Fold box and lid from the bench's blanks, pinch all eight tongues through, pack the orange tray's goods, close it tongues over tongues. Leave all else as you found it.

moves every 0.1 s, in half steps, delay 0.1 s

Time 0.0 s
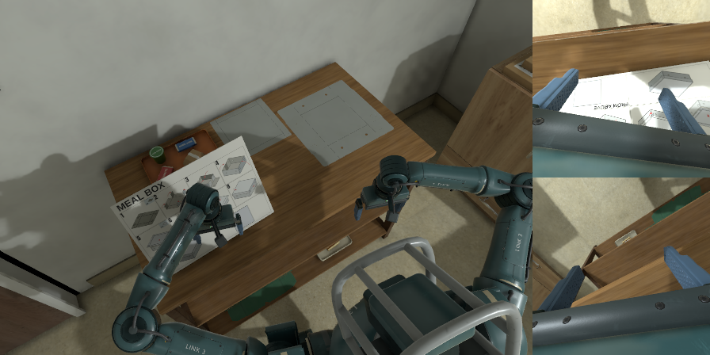C557 R562735368501600500402500480110e635691357 L448731351500600500402500481110e419688283

hold
R500494500 L500494500
R500480500e500482500 L500480500e500482500
R500464500e500464500 L500464500e500464500
R500458500e500456500 L500458500e500456500
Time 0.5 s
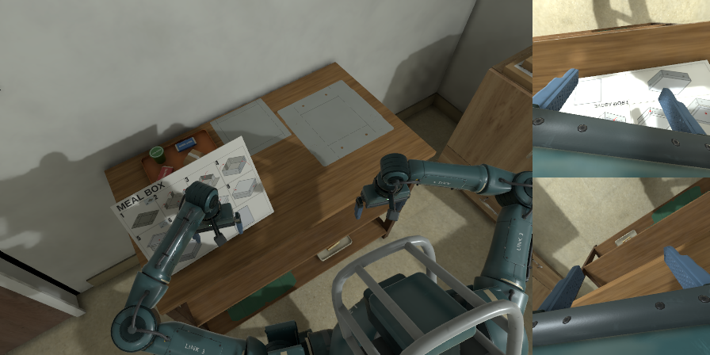C557 R562732369501600500402500480110e635689357 L448728352500600500402500481110e419686283

R500464500e500460500 L500464500e500460500
R500478500e500474500 L500478500e500474500
L500492500
hold
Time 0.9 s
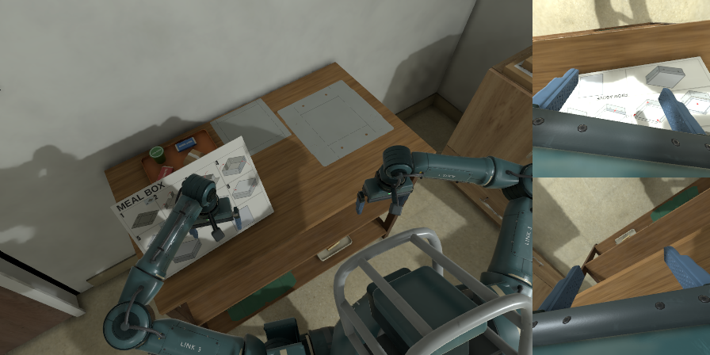C557 R562726368500600500402500480110e635681357 L448722351500600500402500481110e419678283

hold
R500498500
hold
R507496494500500500460 L513492490500500500460
R517488486500500500460 L536480472500500500460
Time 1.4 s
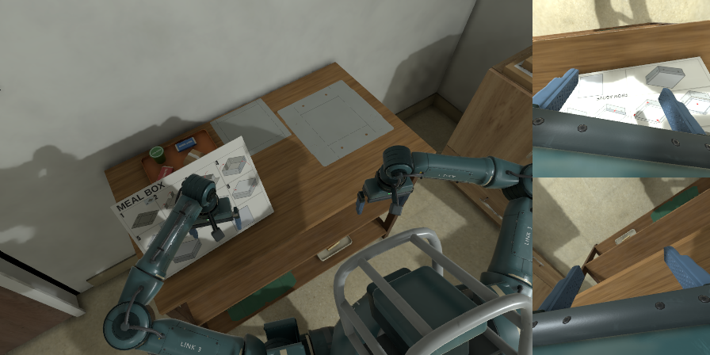C557 R562726368501600500402500480110e635681357 L448722351500600500402500481110e419678283

R525482478502500501460 L555470459500500500460
R526482474502500501460 L561468455500500500460
R521486481500500500460 L560468457498500499462
R510494491500500500460 L559468456
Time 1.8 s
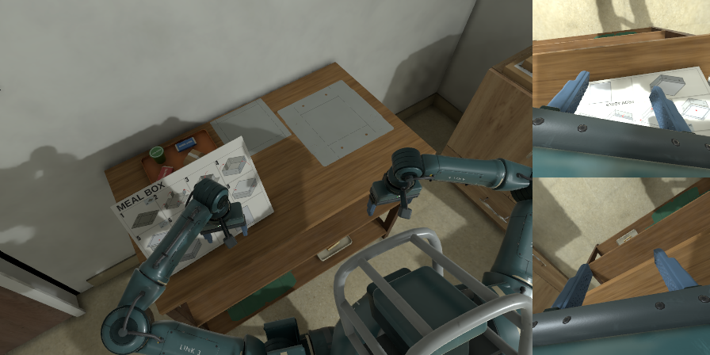C557 R566723364500600501402500480080e640681354 L457717344500600501402500481079e419676282

R503500499500500500460 L559468456
R500500500500500500460 L560468457500500500500e512470499
R500500500500500500460 L548476466
R500500500500500500460 L522488484
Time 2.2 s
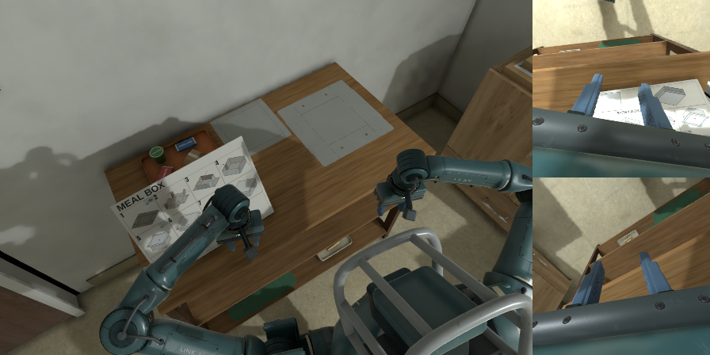C557 R567722363500600500402500480044e641681353 L470710335500600500402500481050e421672281

R500500500500500500465
hold
R500500500 L500500500
hold
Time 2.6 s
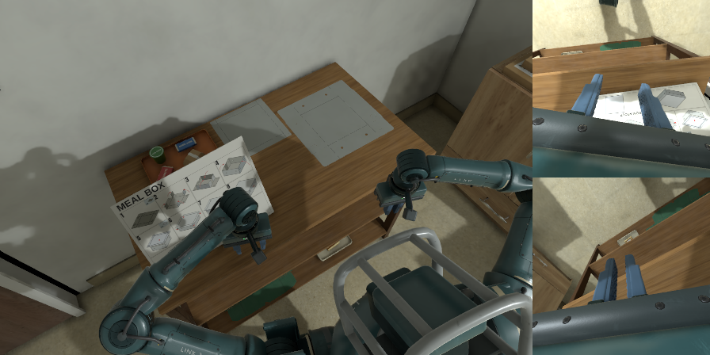C557 R567722363500600501402500480008e641681353 L473708333500600500402500481050e422670281

hold
L500500504
L504500511503498497500
L507502518507498494500
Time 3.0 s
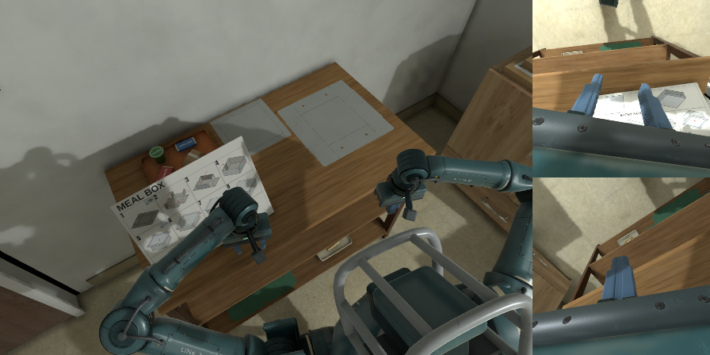C557 R567722363500600501402500480000e641681353 L473708333500600500402500481050e422670282

L510502526511498494500
L513500536515498491500
L516498544518498488500e501498503
L516498553521498487500e501498503
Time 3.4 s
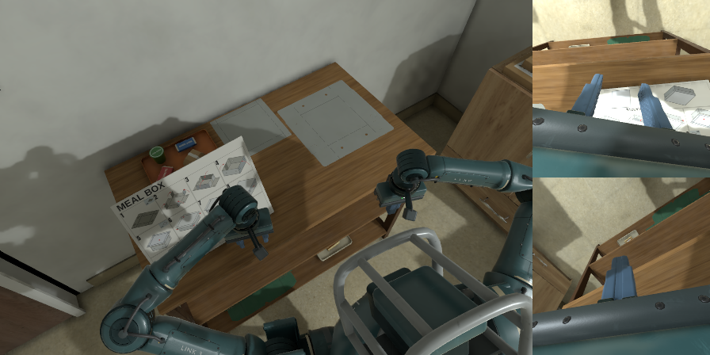C557 R567722363500600501402500480000e641681353 L475708339505600508402506479050e422671282

L519494561523498486500e500500504
L521492568529498484500e501504507
L522486575532498481500e499506506
L521480581535498480500e499506508
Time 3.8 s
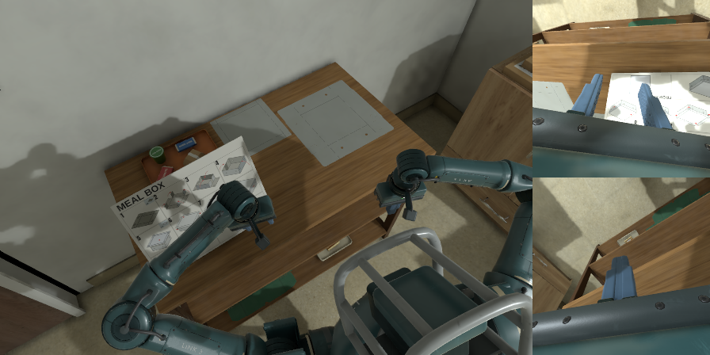C557 R567722363500600501402500480000e641681353 L479707351514596525404519480050e422670284

L521472588539498480500e500504509
L519466591541498481500e500504509
L516458592544500480500e500506509
L516450592548502480500e500508511
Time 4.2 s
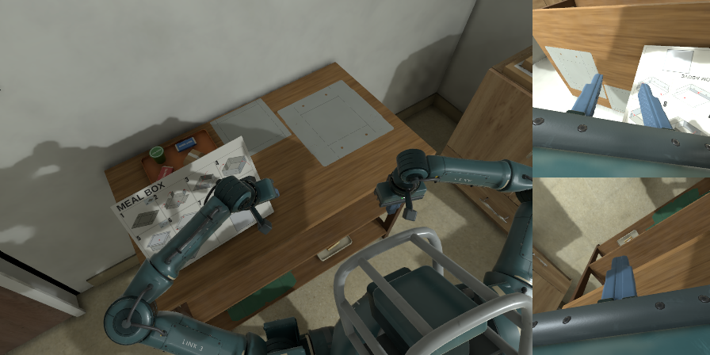C557 R567722363500600501402500480000e641680353 L483702369526583549408537487050e422671286

L514442589550502480500e500510511
L513434584552502481500e500510511
L510428581556504483500e500510511
L508420571557508484500e500508511
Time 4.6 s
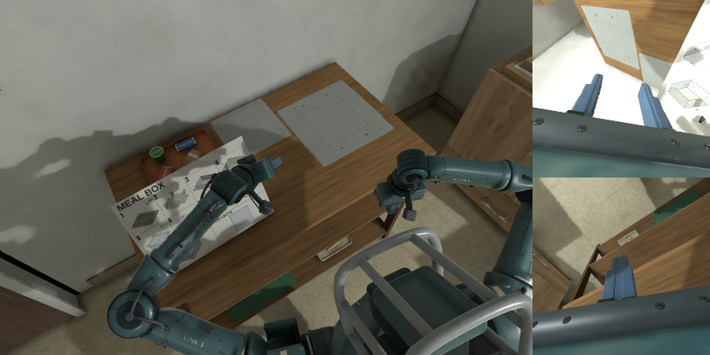C557 R567722363500600501402500480000e641681353 L486691388537557573414551503050e423673289

L507416560559510484500e500510511
L507412549562512488500e501510513
L506410536564514493500e501512513
L506406520569516502500e501512513
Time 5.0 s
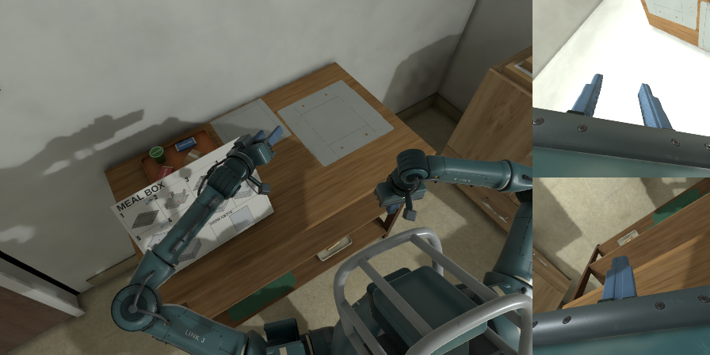C557 R567722363500600501402500480000e641680353 L488673401547518586421552532050e423674291

L513406501575518509500e501512513
L519406482583520521500e502512516
L527414459592520534500e502514516
L535430441598518545500e502514516
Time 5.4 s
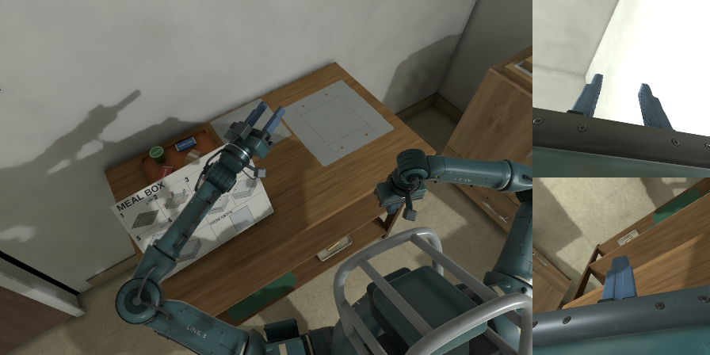C557 R567722363500600501402500480000e641680353 L491654403558477578425520562050e423676295

L542452429599514552500e503514514
L544476423597512558500e503512514
L542500424593512558500e501512512
L538520429589512556500e503508512
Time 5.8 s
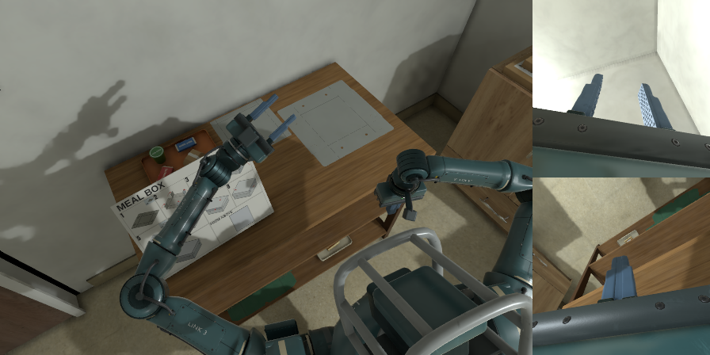C557 R567722363500600501402500480000e641681353 L499643389579459546439447559050e424679297

L533538436585512555500e503510512
L522552444582514553500e503510512
L513564451575516553500e503508512
L504574460570516550500e502508510
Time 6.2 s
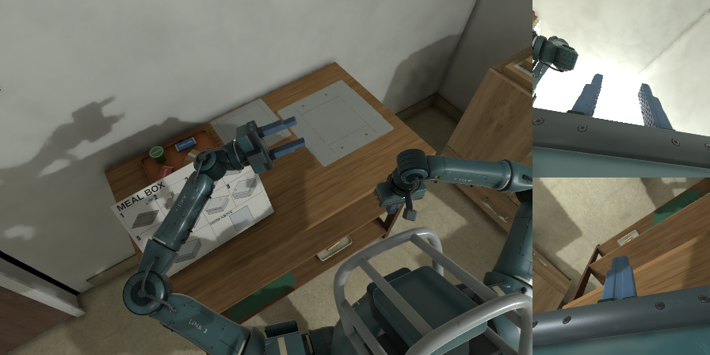C557 R567722363500600501402500480000e641680353 L506650375596476516474404513050e424681300

L497578468563518550500e503504508
L488580477558518547500e504506511
L479578484552520545500e503506508
L472576490544520543500e503506508
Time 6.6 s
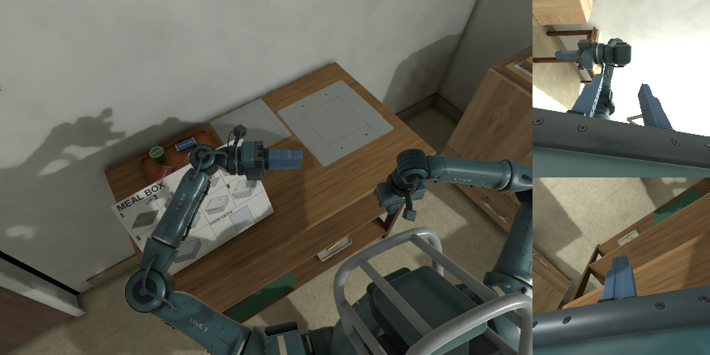C557 R567722363500600501402500480000e641681353 L505666368600509500509406467050e425683301

L468572493539518541500e502510510
L464566497534516537500
L461558498529516534500
L462550501523516532500e503500503
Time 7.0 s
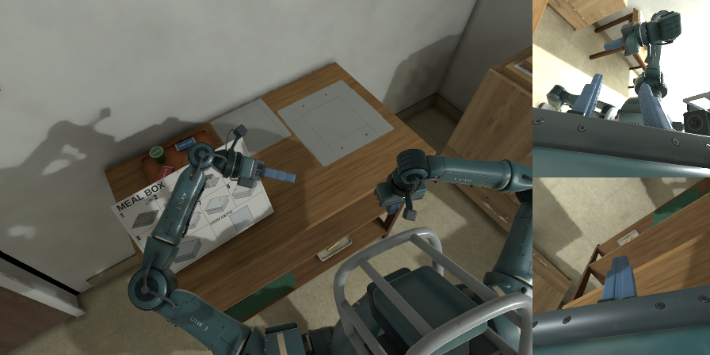C557 R567722363500600501402500480000e641680353 L498682366592539495528426439050e425685303

L465544500518514528500e503504508
L469538502514512523500e502506505
L471528501511510520500e501504503
L475522502510508517500e501504503
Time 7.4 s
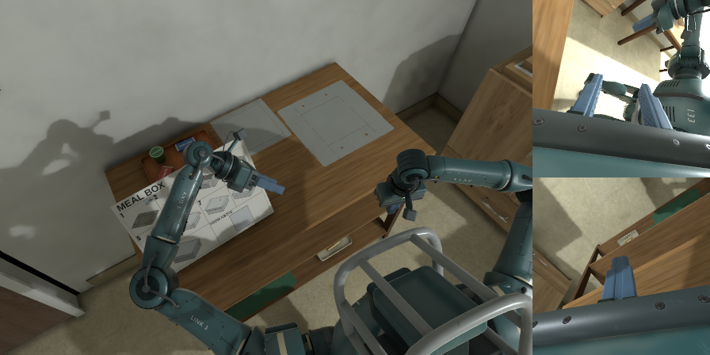C557 R567722363500600501402500480000e641681353 L491691366581558493535442426050e425685304

L482518501508506512500
L488512501503504508500
L494506499
hold
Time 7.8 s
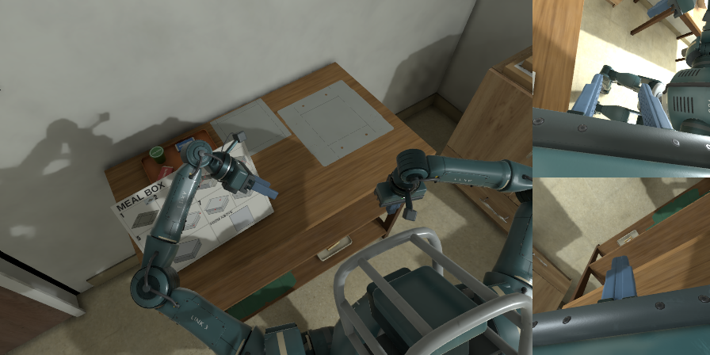C557 R567722363500600501402500480000e641680353 L487695367575566492536449422050e426686304

L500500500
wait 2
L500500500502500501500 B501501501
B504505503
B509512506
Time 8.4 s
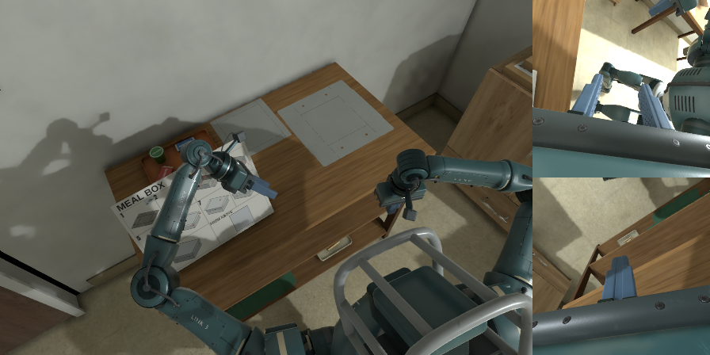C557 R567722363500600501402500480000e641680353 L486695367574566492537450422050e425686304

B515519509
B519525512
B523530515
B525533517
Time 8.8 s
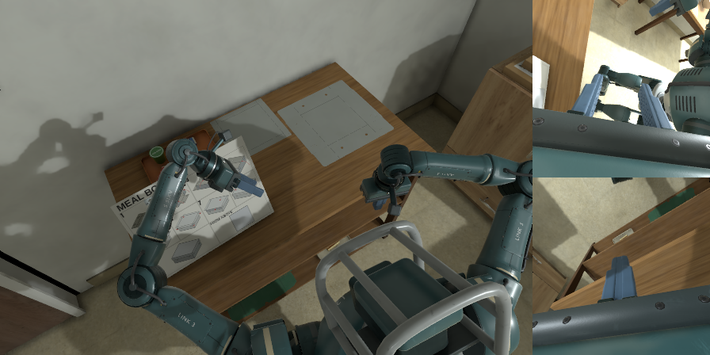C557 R557722368500600501403500477000e631680360 L476695369574567495539450422050e416686305

B527535518
B526535518
B525534517
B523531516
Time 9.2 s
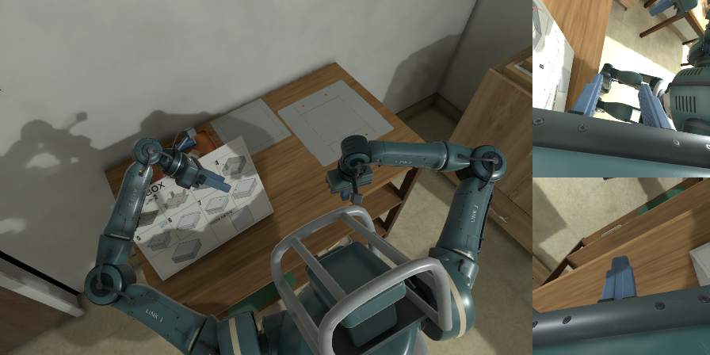C557 R535722376500600500404500472000e609680371 L454695373575567499543450425050e398686306

B521527514
B516521511
B511514507
B506507503
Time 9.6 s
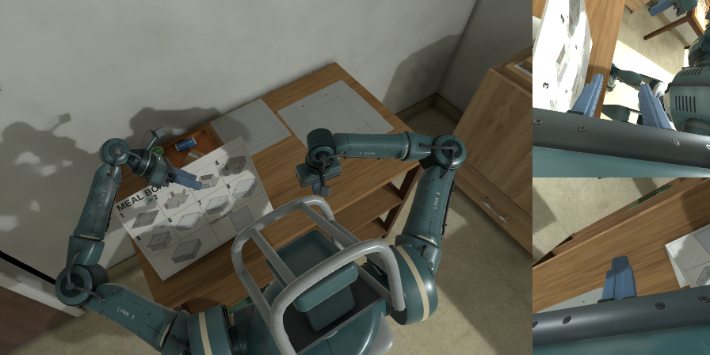C557 R517722381500600500405500468000e591680380 L436696375575566502546450426050e383686306

hold
hold
hold
hold
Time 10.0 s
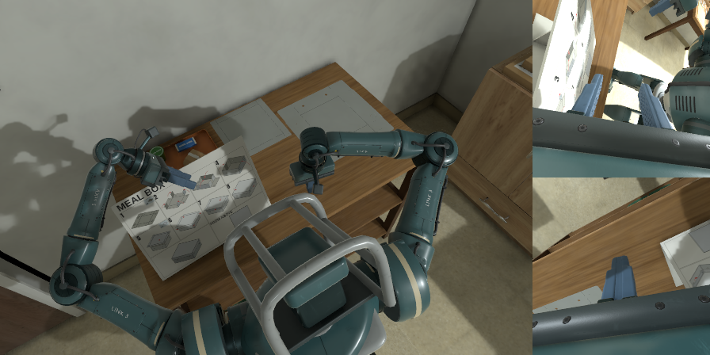C557 R514722382500600501405500468000e588680381 L433695376575566502546450427050e381686306

hold
L484502528
L466504554
L457508568
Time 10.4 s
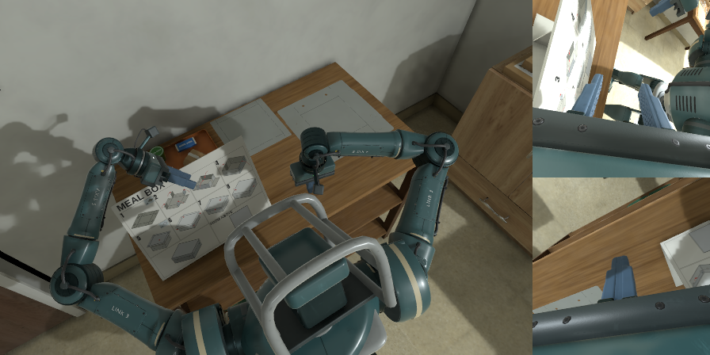C557 R514722382500600501405500468000e589680381 L432695377575567502546450427050e382686307

L457506568
L458504566
L460506563
L476504540
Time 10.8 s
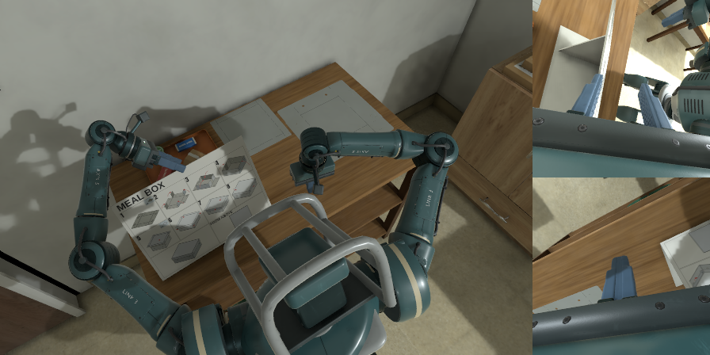C557 R514722382500600501405500468000e588680381 L423697391575566502546450427050e389685320

L491502515
hold
hold
L505514496500496500500
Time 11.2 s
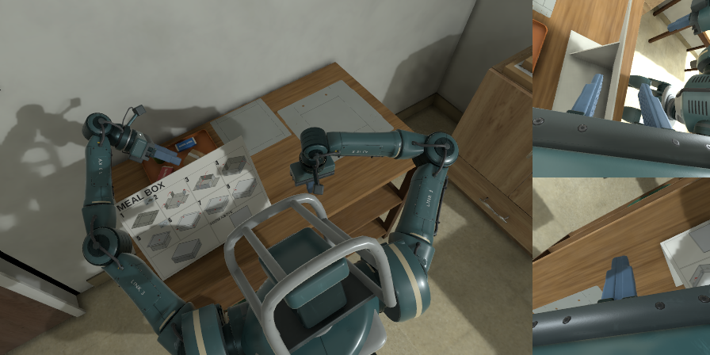C557 R514722382500600501405500468000e588680381 L420697396575566501546450427050e394684326

L508528491500494500500
L507540484
L511544481
L511540481
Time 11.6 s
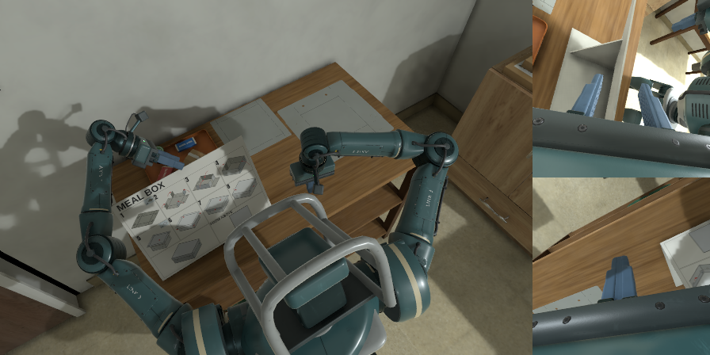C557 R514722382500600501405500468000e588680381 L421702394575567504548450428050e390687322

L508528486
L504514493e493500489
hold
hold
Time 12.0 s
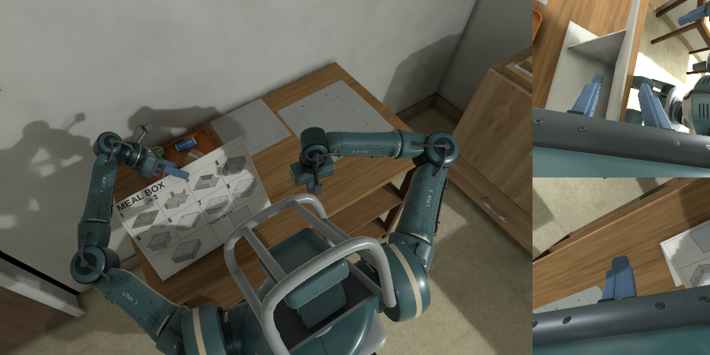C557 R514722382500600501405500468000e588680381 L423709392575567504548450428050e386690317

L500500500500500500462
hold
hold
hold
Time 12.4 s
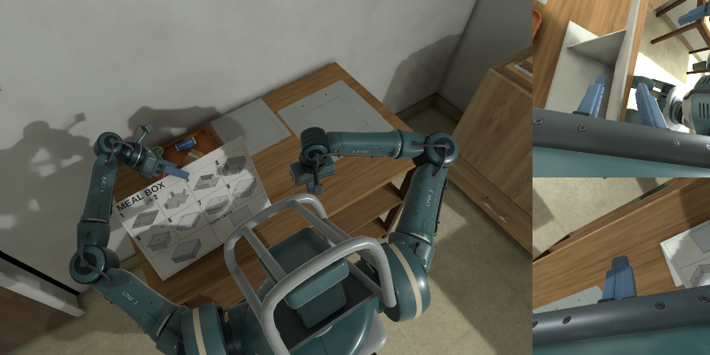C557 R514722382500600501405500468000e588680381 L423709392575567504548450428037e386690317

hold
hold
L500500500500500500488
hold
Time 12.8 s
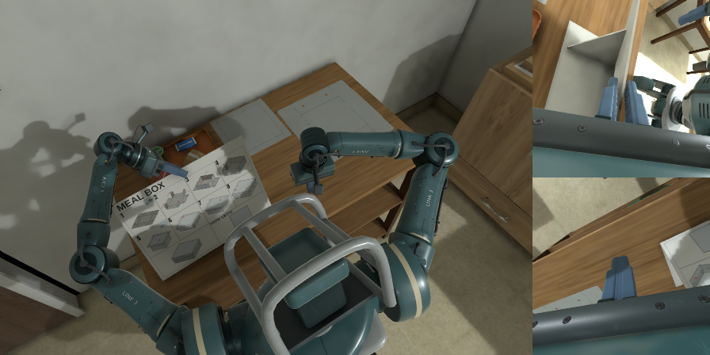C557 R514722382500600501405500468000e588680381 L423709392575567504548450428012e386690317

hold
L500500500
L500498500
L500492500
L500482500
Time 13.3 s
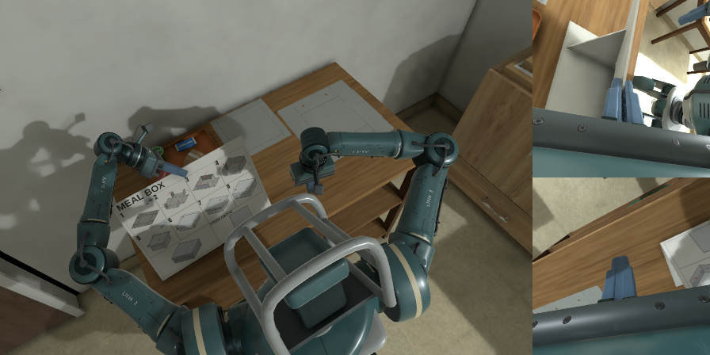C557 R514722382500600501405500468000e588680381 L423709392574567504548450428003e386690317

L500470500
L501466498
L500476500
hold
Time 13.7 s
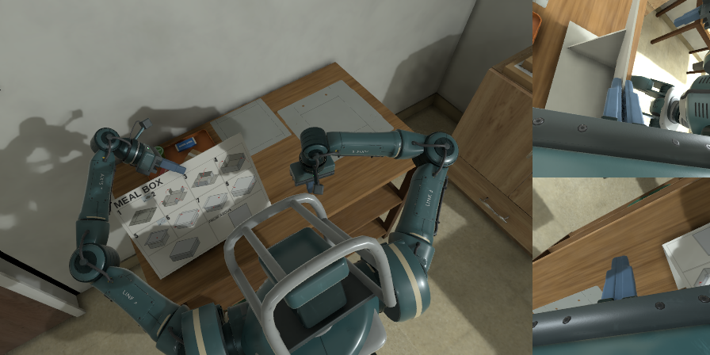C557 R514722382500600501405500468000e588680381 L423704392574567504548450428003e387687318

hold
hold
L488486488499492497500
L477478477498482499500
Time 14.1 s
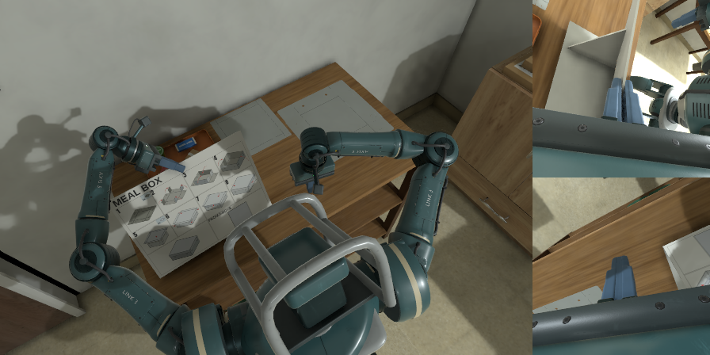C557 R514722382500600501405500468000e588680381 L423703392574567504548450428003e387687318

L467480469498476499500
L463492464498474499500
L458498461498470499500
L456500457500468500500
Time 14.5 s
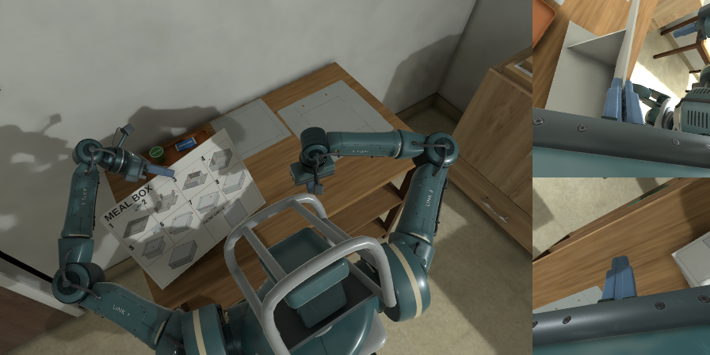C557 R514722382500600500405500468000e588680381 L416700385573566518561450438003e381687307

L455498455498466499500
L454498452498464499500
L452498448498462499500
L449500444499462497500
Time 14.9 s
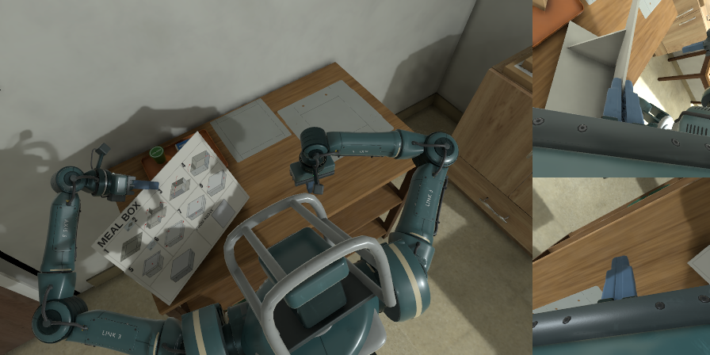C557 R514722382500600500405500468000e588680381 L406700375565567537575450457003e375690289

L451500445499462497500
L453500446498462499500
L454498445498460499500
L455498443498460499500
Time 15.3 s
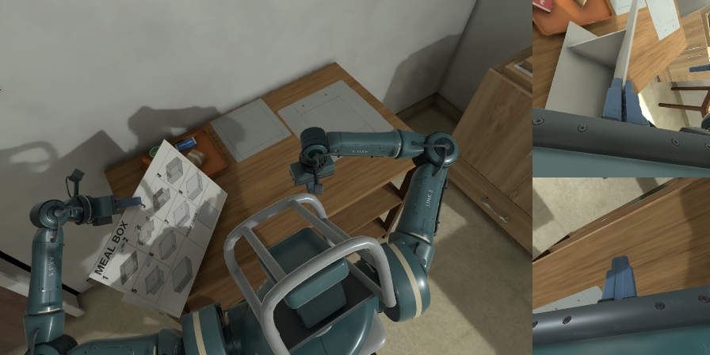C557 R514722382500600500405500468000e588680381 L395700364552566554584450481003e374695269

L457500444500462500500
L460498450500464500500
L463500452499466497500
L465498453499468497500
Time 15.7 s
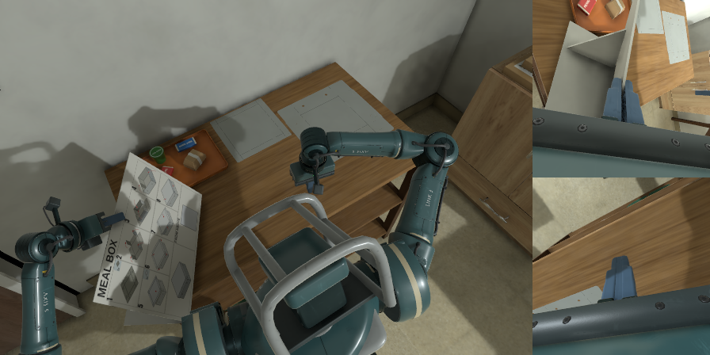C557 R514722382500600500405500468000e588680381 L386700352534567566587451505003e377700253

L468500456501468498500
L472500460500470500500e519524460
L477508465498476499500e517524464
L481518473499482497500e518520466
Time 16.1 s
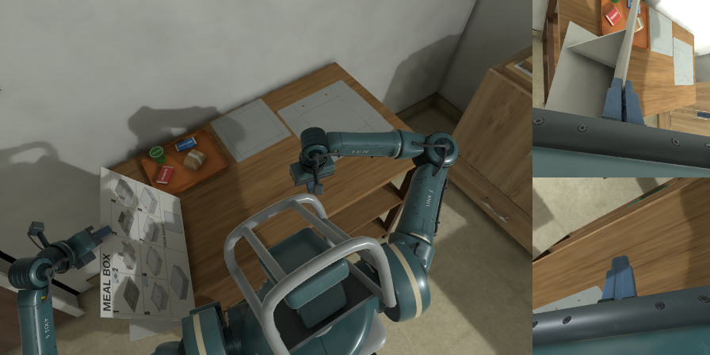C557 R514722382500600501405500468000e588681381 L380700343518566573583450525003e381704243

L489530484501490498500e516516472
L496532495501496498500
L500522500
hold
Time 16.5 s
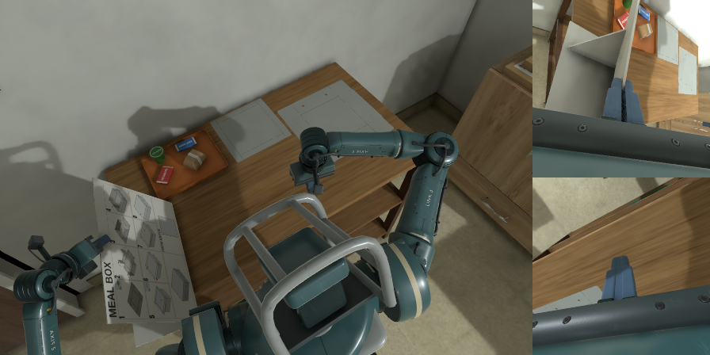C557 R514722382500600501405500468000e588680381 L378706340513566574581450531003e384707237

hold
hold
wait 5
L503502499
L503506499
